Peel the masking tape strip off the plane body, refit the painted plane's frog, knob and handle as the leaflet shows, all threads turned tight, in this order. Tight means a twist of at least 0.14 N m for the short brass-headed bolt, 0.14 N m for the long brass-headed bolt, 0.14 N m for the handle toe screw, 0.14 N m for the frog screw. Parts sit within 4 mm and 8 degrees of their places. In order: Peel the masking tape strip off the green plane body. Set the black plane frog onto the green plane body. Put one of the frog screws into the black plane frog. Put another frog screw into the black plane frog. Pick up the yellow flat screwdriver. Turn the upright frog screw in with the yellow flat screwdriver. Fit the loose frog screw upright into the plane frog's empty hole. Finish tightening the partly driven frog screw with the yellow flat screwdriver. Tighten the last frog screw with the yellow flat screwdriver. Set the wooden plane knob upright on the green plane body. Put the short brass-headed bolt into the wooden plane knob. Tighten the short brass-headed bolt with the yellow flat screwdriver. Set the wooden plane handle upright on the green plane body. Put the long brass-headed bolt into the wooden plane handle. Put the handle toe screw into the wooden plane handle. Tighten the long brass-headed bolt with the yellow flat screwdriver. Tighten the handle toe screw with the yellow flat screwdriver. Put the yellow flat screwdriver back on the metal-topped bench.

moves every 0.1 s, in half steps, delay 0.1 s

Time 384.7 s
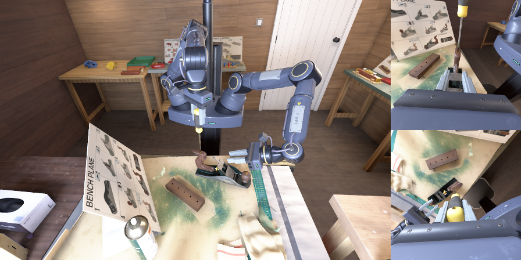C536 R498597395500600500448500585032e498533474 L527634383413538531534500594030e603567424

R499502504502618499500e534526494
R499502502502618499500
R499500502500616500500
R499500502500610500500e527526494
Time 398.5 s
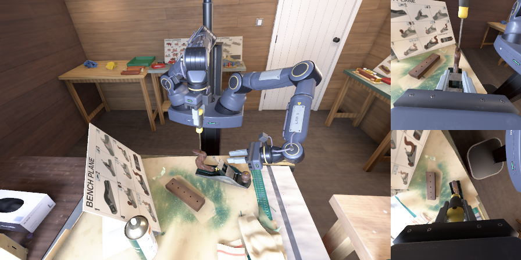C536 R498597395500600500539500592032e506539473 L527634383413538531534500594030e603567424

R497498503500382500500
R496498501500386500500
R499498502500384500500
R497498503500384500500e472486496
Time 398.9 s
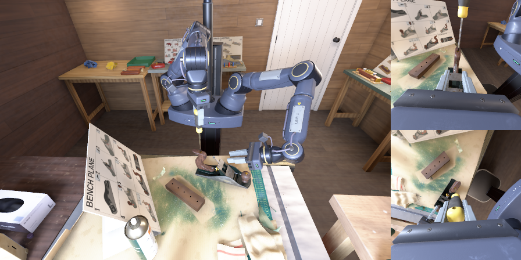C536 R497597395500600500458500591032e500534474 L527634383413538531534500594030e603567424

R497498503500382500500
R499498502500384500500
R498498501499386498500
R498498501499384498500e469490493
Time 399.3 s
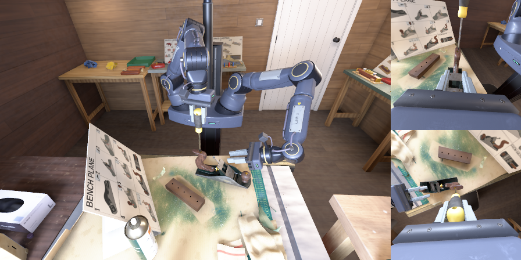C536 R497597395500600500405499530032e493531473 L527634383413538531534500594030e603567424

R497498503500382500500
R499498502500382500500
R499498502500384500500
R499498502500382500500e472494491
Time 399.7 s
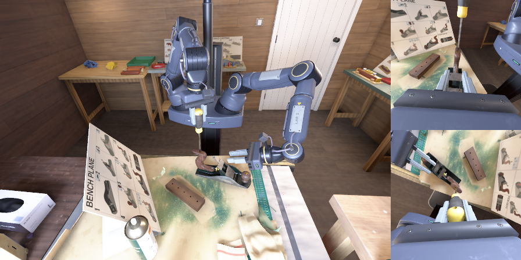C536 R497597395500600500414500449032e486528472 L527634383413538531534500594030e603567424

R501498502500384500500
R501498502500386500500
R499498502499382498500
R499498504499382498500e473498493
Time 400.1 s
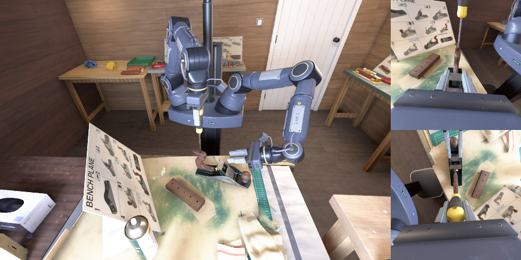C536 R498597394499600500480500402032e480527470 L527634383413538531534500594030e603567424

R499498504500384500500
R501498504498384501500
R499498502498384499500
R499498502499386498500
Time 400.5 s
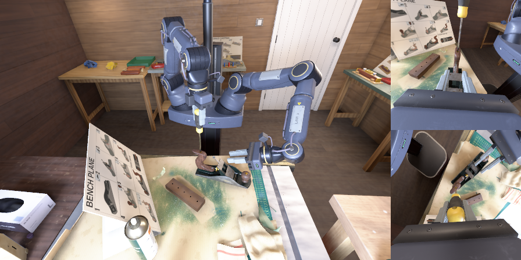C536 R498597395500600500559500419032e474526469 L527634383413538531534500594030e603567424

R499498504500384500500e478504488
R499498504500390500500
R499502504500430500500
R499504504
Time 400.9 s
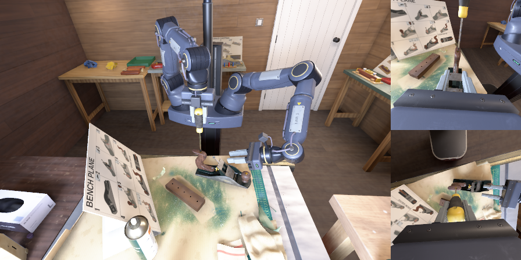C536 R498597395500600500599500485032e468527467 L527634383413538531534500594030e603567424

R501504504
hold
hold
hold
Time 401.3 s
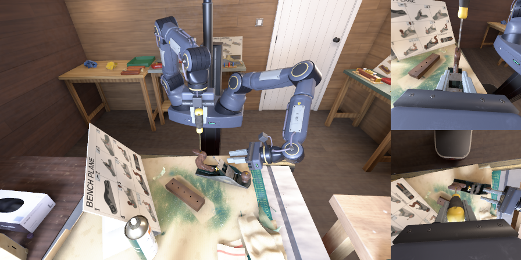C536 R498597395500600500599500489032e468527467 L527634383413538531534500594030e603567424

R499504502499546498500
R499504502499592498500
R499504502500616500500e533500507
R499504502500620500500
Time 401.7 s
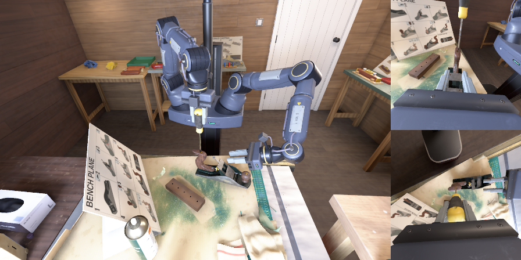C536 R498597395500600500587500451032e469527467 L527634383413538531534500594030e603567424

R499504502500618500500
R496504501500620500500
R496504501500622500500e537506506
R497504503500618500500
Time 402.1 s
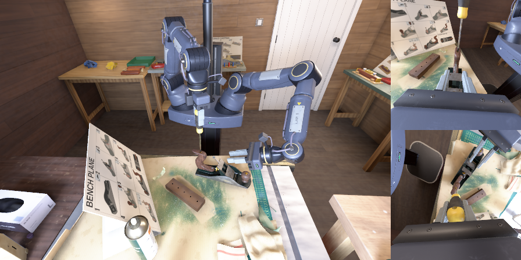C536 R498597395500600500522500402032e475526469 L527634383413538531534500594030e603567424

R497504503501618502500
R497504503501620502500
R497504503501620502500e539508505
R497504505500622500500
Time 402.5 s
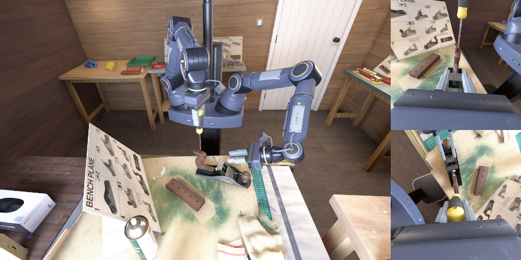C536 R498597394500600500443500418032e481527471 L527634383413538531534500594030e603567424

R497504505501620502500
R497504505502620501500e538516501
R497504505502618501500
R498504507502618501500
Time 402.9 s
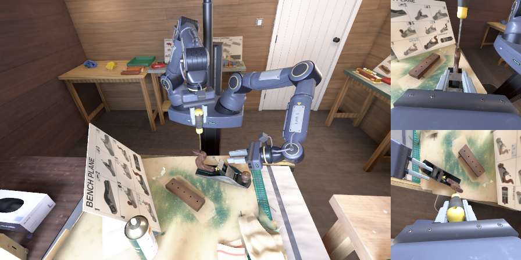C536 R498597395501600500401500487032e488529472 L527634383413538531534500594030e603567424

R498504507502620501500e540520501
R498504507502622499500
R500504506502620499500
R500504506502618499500
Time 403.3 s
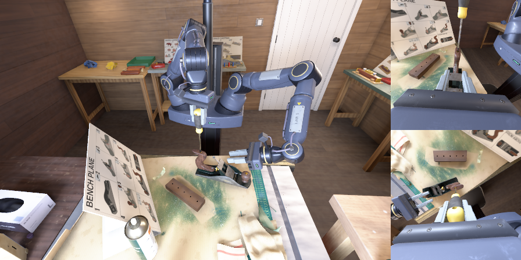C536 R498597395501600500424501565032e495532474 L527634383413538531534500594030e603567424

R500504506502618499500e538526495
R499504504502618499500
R501504504502618499500
R501504504502618499500
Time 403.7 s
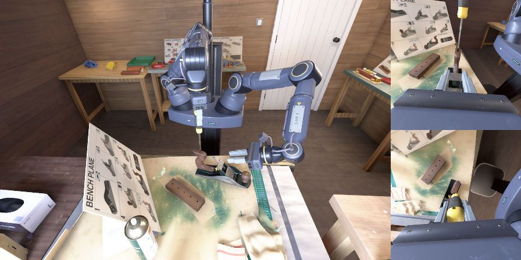C536 R498597395500600499496501600032e502536474 L527634383413538531534500594030e603567424

R501504504502620499500e533530492
R501504504502610499500
R501504504500572500500
R501504504500532500500
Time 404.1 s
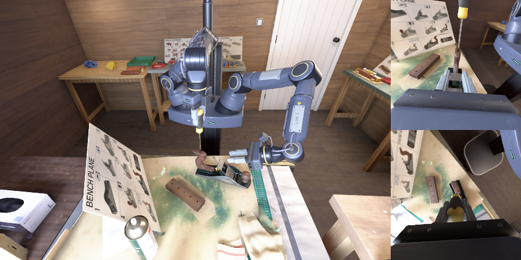C536 R498597395500600500567500574032e508540473 L527634383413538531534500594030e603567424

hold
hold
R499500504
R499498504499494498500
R498496509500458500500
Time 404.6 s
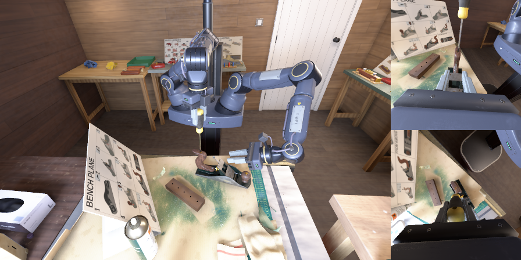C536 R498597395500600500572500570032e509541473 L527634383413538531534500594030e603567424

R497496511498418501500e486482510
R497496511498396501500e481478514
R497498509498392501500e476476511
R496498507498392501500e471474509
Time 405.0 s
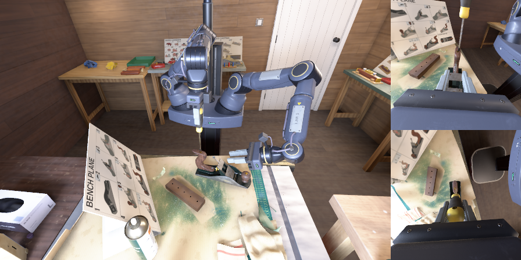C536 R498597396500600498523502597032e506538476 L527634383413538531534500594030e603567424

R494498508498390501500
R492498507498390499500
R491498505498390499500
R488498503498392499500e459480495
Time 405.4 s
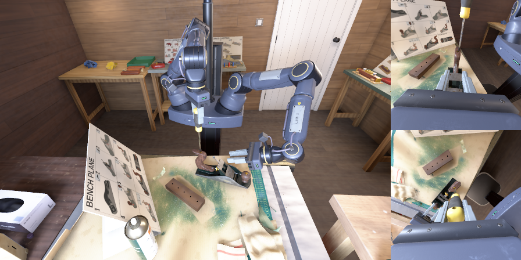C536 R497597397502600497448504585032e499532477 L527634383413538531534500594030e603567424

R490498501498392499500e462486490
R489498497498394499500e460490485
R490498495498390499500e459492481
R489500493499388496500e459498475
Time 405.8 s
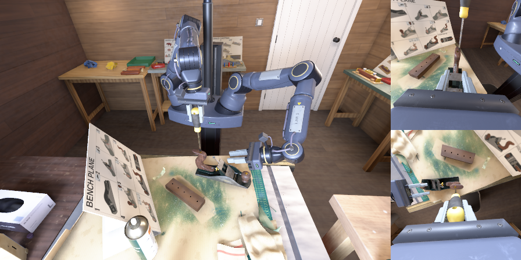C536 R495597396506600498403506524032e490528476 L527634383413538531534500594030e603567424

R492502494499398498500
R495500497499436498500
R498500501498474501500
R499500502
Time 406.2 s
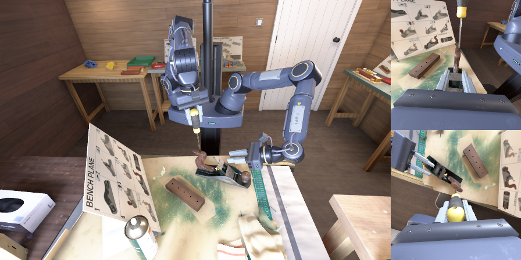C536 R494597395508600502406508467032e483527471 L527634383413538531534500594030e603567424

hold
hold
R496500501500500500500
hold
R496500501
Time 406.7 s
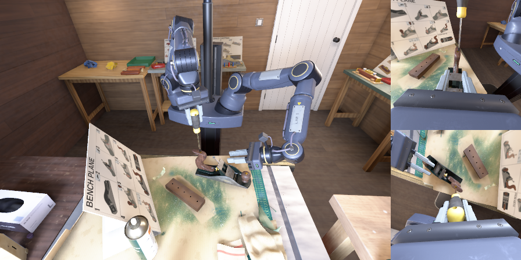C536 R494597395508600502406508466032e483527471 L527634383413538531534500594030e603567424

hold
R496500501499502502500
R498500501499504502500
R498498499499504502500
R498500499499506502500
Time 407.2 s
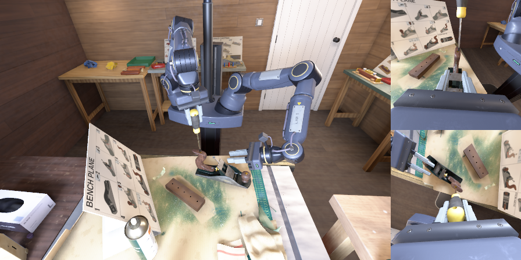C536 R494598395508600503406509467032e483528471 L527634383413538531534500594030e603567424

R498500499
R498500501498504501500
R498498499498506501500
R499498498498506501500
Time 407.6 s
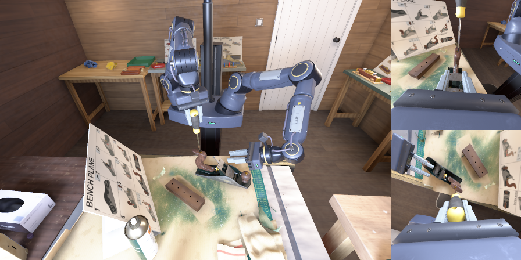C536 R494597394508600503405508470032e483528470 L527634383413538531534500594030e603567424

R500500500500504500500
R500500500500506500500
R499498502500518500500
R499496502500530500500
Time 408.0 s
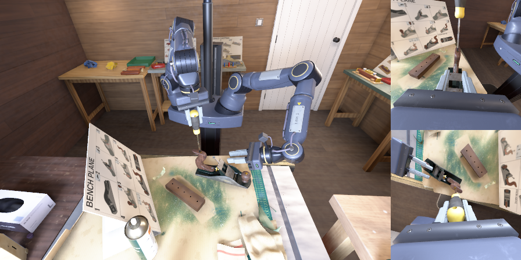C536 R494598393508600502404508474032e484528470 L527634383413538531534500594030e603567424

R499498504502536501500
R499498504502536501500
R499500504502536499500
R497502505502538499500
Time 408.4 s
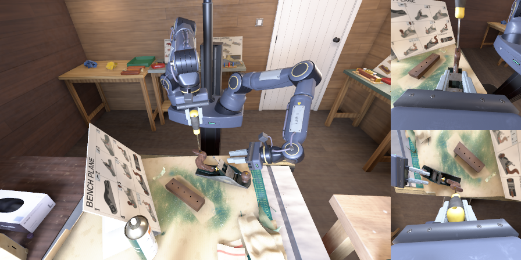C536 R494598394507600502400507497032e486529470 L527634383413538531534500594030e603567424

R499502504502538499500
R499502504502534501500
R499502502502522501500
hold
